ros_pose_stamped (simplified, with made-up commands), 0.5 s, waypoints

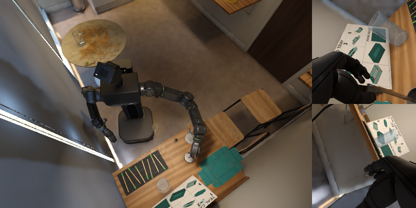R 301 -170 797, 45 4 -89, 56 77 32, 81, tips 13 -10 103, 18 89 104, 3 90 105, -11 90 102, -24 88 86. L 553 463 1022, 35 11 -93, -80 55 -23, 24, tips 13 -21 105, 20 -57 105, 5 -57 105, -8 -34 56, -18 -33 50. Base. Camera 676 181 2205, -42 5 -91, 13 99 0
right_pose: {position: {x: 0.3009, y: -0.1702, z: 0.7974}, orientation: {x: 0.328, y: 0.916, z: 0.098, w: 0.210}}
right_gripper: {position: 0.0806}
right_thumb: {thumb_x: 0.0126, thumb_y: -0.0104, thumb_z: 0.1033}
right_index: {index_x: 0.0177, index_y: 0.0890, index_z: 0.1043}
right_middle: {middle_x: 0.0033, middle_y: 0.0896, middle_z: 0.1053}
right_ring: {ring_x: -0.0105, ring_y: 0.0899, ring_z: 0.1022}
right_little: {little_x: -0.0236, little_y: 0.0879, little_z: 0.0857}
left_pose: {position: {x: 0.5531, y: 0.4632, z: 1.0217}, orientation: {x: -0.474, y: 0.861, z: -0.036, w: 0.181}}
left_gripper: {position: 0.0238}
left_thumb: {thumb_x: 0.0127, thumb_y: -0.0209, thumb_z: 0.1046}
left_index: {index_x: 0.0197, index_y: -0.0574, index_z: 0.1053}
left_middle: {middle_x: 0.0052, middle_y: -0.0573, middle_z: 0.1050}
left_ring: {ring_x: -0.0084, ring_y: -0.0338, ring_z: 0.0556}
left_little: {little_x: -0.0182, little_y: -0.0327, little_z: 0.0503}
base: {forward: 0.0000, left: 0.0000, turn_left: 0.000}

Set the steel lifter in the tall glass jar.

right_pose: {position: {x: 0.3008, y: -0.1704, z: 0.7974}, orientation: {x: 0.328, y: 0.916, z: 0.098, w: 0.210}}
left_pose: {position: {x: 0.5527, y: 0.4633, z: 0.9897}, orientation: {x: -0.474, y: 0.860, z: -0.036, w: 0.183}}
left_thumb: {thumb_x: 0.0128, thumb_y: -0.0208, thumb_z: 0.1046}
left_index: {index_x: 0.0196, index_y: -0.0567, index_z: 0.1056}
left_middle: {middle_x: 0.0052, middle_y: -0.0572, middle_z: 0.1050}
left_ring: {ring_x: -0.0085, ring_y: -0.0338, ring_z: 0.0562}
left_little: {little_x: -0.0180, little_y: -0.0328, little_z: 0.0503}
base: {forward: -0.0001, left: 0.0002, turn_left: 0.000}
